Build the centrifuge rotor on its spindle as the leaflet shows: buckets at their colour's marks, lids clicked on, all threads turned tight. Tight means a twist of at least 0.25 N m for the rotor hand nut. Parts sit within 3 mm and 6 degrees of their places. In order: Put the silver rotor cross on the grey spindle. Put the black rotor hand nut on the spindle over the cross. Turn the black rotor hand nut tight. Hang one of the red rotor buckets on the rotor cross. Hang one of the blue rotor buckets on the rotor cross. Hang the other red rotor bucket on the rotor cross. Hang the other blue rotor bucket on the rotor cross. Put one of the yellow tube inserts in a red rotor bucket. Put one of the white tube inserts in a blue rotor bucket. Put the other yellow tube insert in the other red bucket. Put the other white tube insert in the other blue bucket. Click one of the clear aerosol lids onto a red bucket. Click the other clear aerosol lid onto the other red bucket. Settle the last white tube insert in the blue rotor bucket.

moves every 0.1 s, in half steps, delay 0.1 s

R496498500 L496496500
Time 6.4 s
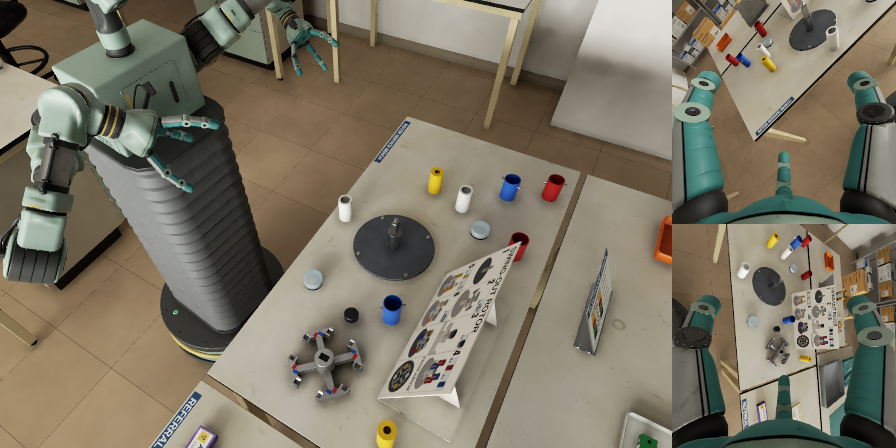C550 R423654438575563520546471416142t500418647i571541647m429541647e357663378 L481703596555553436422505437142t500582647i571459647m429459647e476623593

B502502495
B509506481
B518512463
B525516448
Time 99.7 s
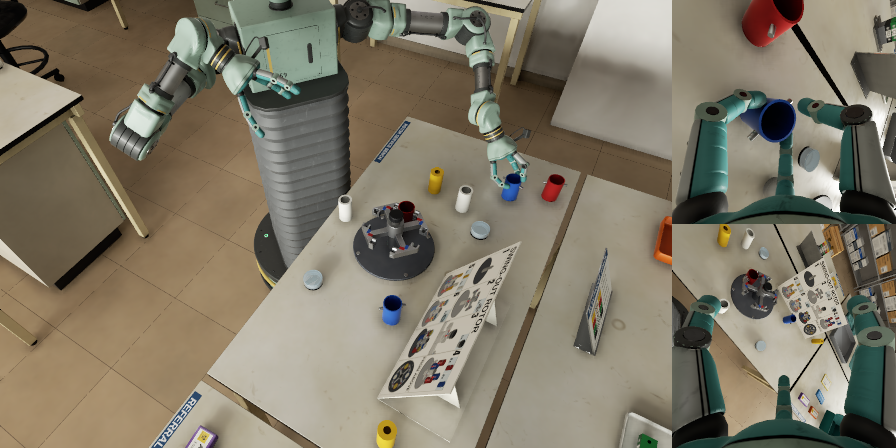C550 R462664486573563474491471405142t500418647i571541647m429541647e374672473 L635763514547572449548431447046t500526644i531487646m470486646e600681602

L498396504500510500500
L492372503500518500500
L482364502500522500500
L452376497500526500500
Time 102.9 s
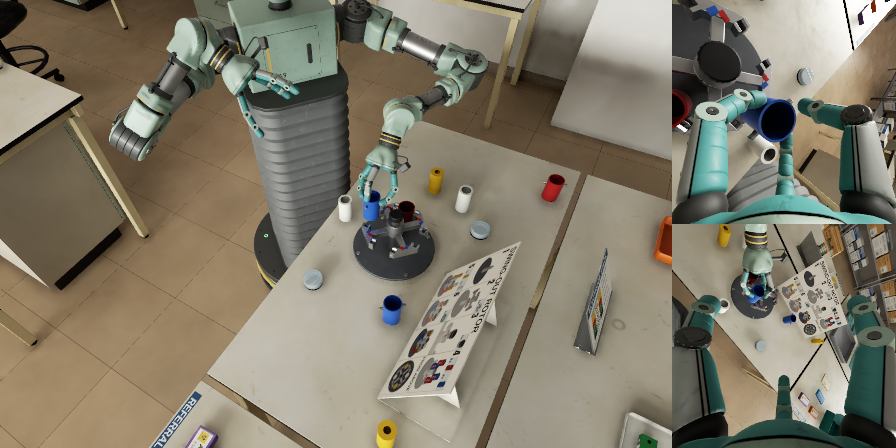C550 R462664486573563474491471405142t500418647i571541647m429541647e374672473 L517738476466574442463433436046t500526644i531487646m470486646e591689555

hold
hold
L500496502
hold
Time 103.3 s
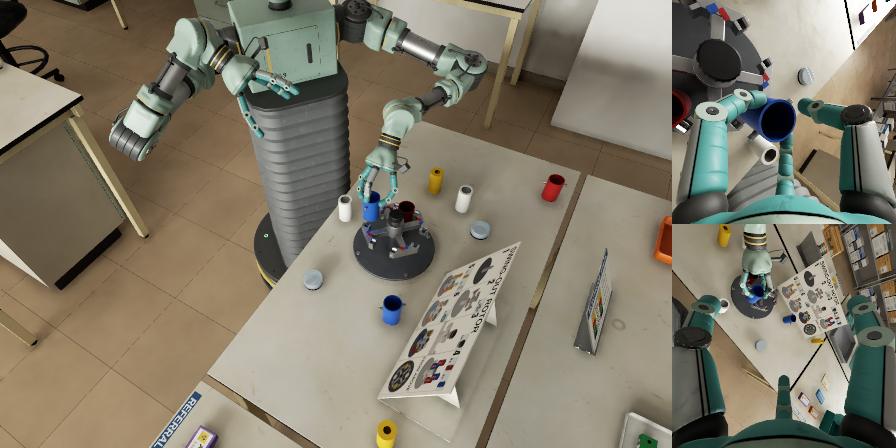C550 R462664485573563474491471405142t500418647i571541647m429541647e374672473 L517738476466574442463433436046t500526644i531487646m470486646e591690555

hold
hold
hold
hold
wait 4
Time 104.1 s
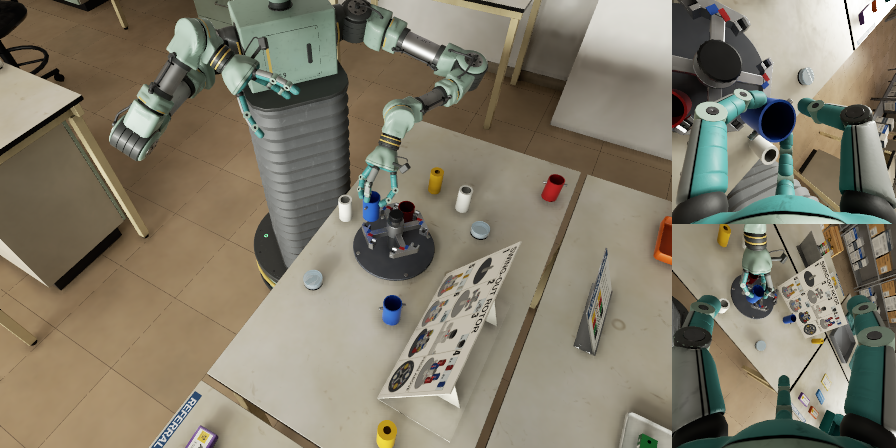C550 R462664485573563474491471405142t500418647i571541647m429541647e374672473 L517738476466574442463433436046t500526644i531487646m470486646e591690555

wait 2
L500500502502498500500
L500502502504494500500
L500506502504492498500
L500510502
L500510502502496500500
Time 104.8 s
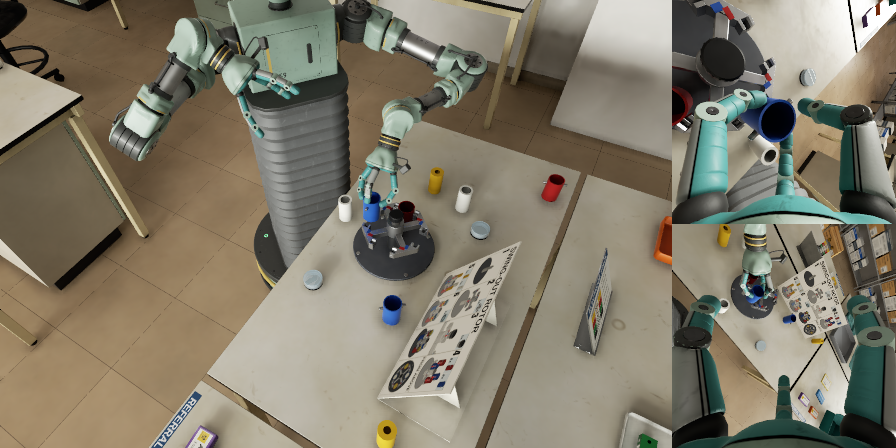C550 R462664485573563474491471405142t500418647i571541647m429541647e374672473 L517739476468575442464434434046t500526644i531487646m470486646e590690554

L500510502
L500512502
L498516504
L498526504
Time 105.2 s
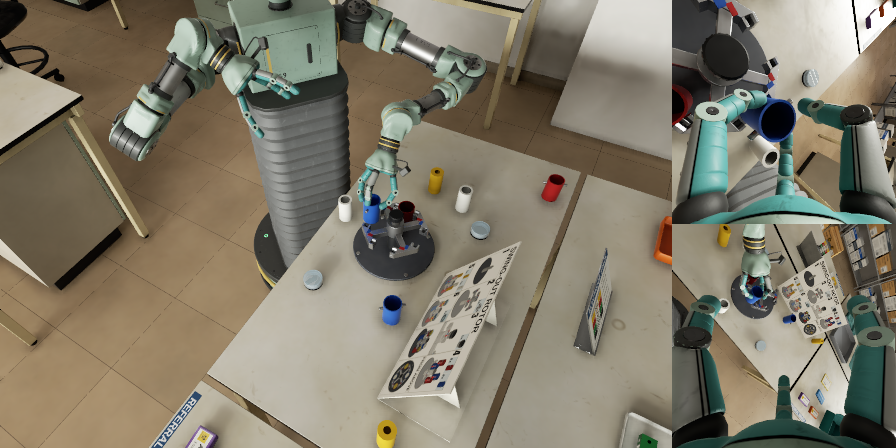C550 R462664485573563474491471405142t500418647i571541647m429541647e374672473 L517742475468575442466434433046t500526644i531487646m470486646e590692554

L500532502
L500540502
L500546502
L500548504
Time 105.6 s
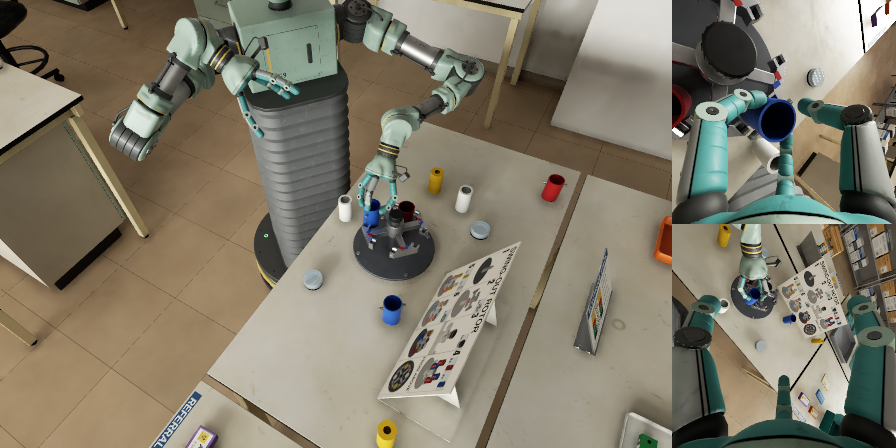C550 R462664485573563474491471405142t500418647i571541647m429541647e374672473 L517748475468575443466434433046t500526644i531487646m470486646e589694555

L500546502i488503497m512503497
L498538502t500504501i492501498m507501498
L498530502t500512502i501496500m499495500
L496520500t500516502i507492501m493492501
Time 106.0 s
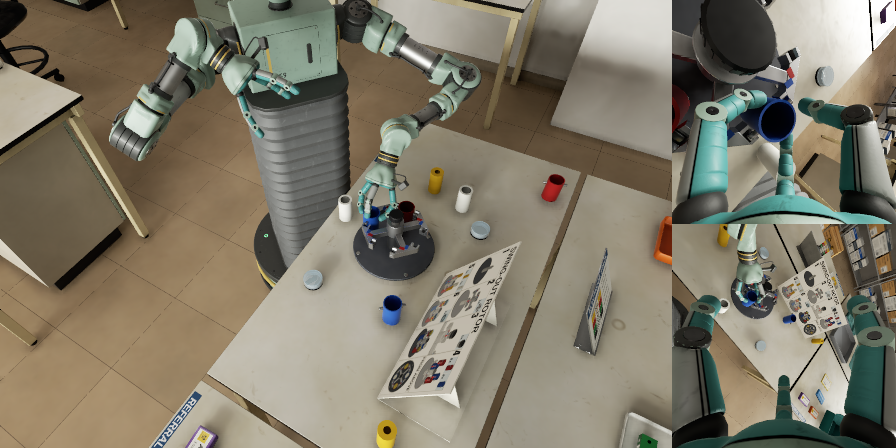C550 R462664485573563474491471405142t500418647i571541647m429541647e374672473 L517755475468575443466434433048t500528645i531487646m470486646e588699556

Lt500513502i508492501m492492501
L496502500t500507501i506493501
L496498500i505494500m497498500
L498496500i504494500
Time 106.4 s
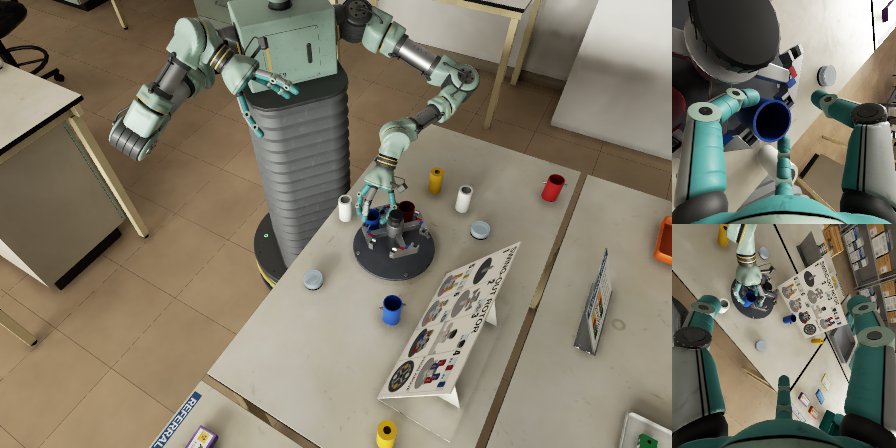C550 R462664486573563474491471405142t500418647i571541647m429541647e374672473 L516757475468575442465434433070t500543647i537481647m462478647e587701555

L498494498i503494500
hold
Li502496500
hold
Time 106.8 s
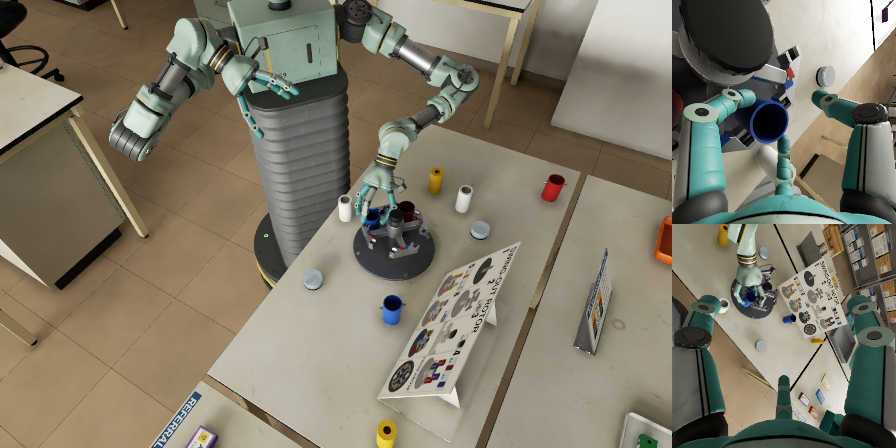C550 R462664485573563474491471405142t500418647i571541647m429541647e374672473 L516757475468575442465434433072t500544647i538477646m462478646e587701555

hold
L501480508
L505460511500498500500
L511418515500492500500i500500501
L524388520500486500500t500497500i497503500m503502500
